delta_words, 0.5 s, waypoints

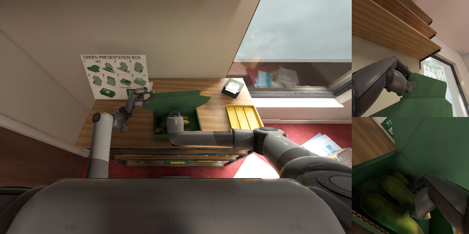R -8 648 359, 13 99 4, -12 -2 99, 30, tips 17 24 123, 26 70 124, 6 71 123, -15 69 121. L -111 418 381, 92 15 36, 6 86 -50, 0, tips 20 -42 122, 25 -62 127, 6 -51 123, -14 -42 56. Base. Head 0 58. Camera 1490, 0 85 53, 100 0 0

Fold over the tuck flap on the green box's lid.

R right 1 down 4 away 1 tipnear 1 close 15t500519495i500493498m500492498r500497499 L left 2 down 31 away 15 tipaway 21 tipleft 3 open 1t499491496i499517494m500503498r500500500 B500500500 E501500
